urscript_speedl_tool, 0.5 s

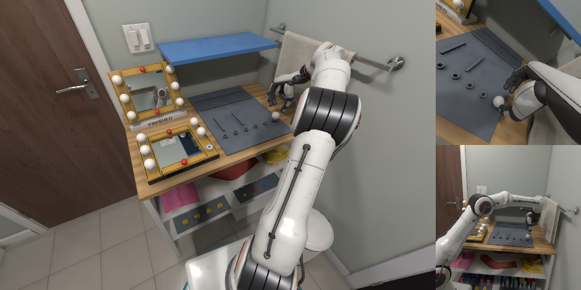R 297 480 756, 0 100 -1, -49 1 87, 47, tips 21 32 177, 34 100 178, 9 100 178, -14 57 94, -31 56 84. Base. Head -20 45. Camera 584, 0 71 71, 100 0 0

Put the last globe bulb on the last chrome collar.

speedl(in_tool([0.000, 0.001, 0.005, -0.01, 0.00, -0.01]), a=5)
rq_move(168)
set_thumb([0.000, 0.000, 0.000])
set_index([0.000, 0.000, 0.000])
set_middle([0.000, 0.000, 0.000])
set_ring([0.000, 0.000, 0.000])
set_little([0.000, 0.000, 0.000])
set_base([0.000, 0.000, 0.000])
set_head([0.00, 0.00])
